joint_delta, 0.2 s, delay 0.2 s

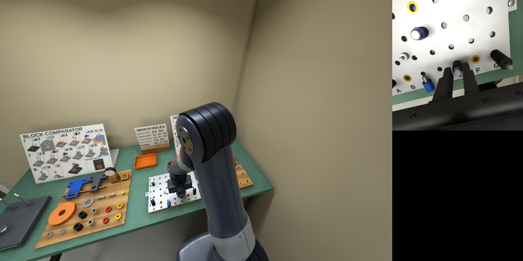R joints -21 32 114 0 34 21, 368 121 27, 0 0 -100, 1 -100 0, 19. Torso joints 545. Base. Camera 24 132 706, 76 -20 -61, -25 -97 0

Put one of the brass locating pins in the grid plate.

R537430496499573463500 B500500500
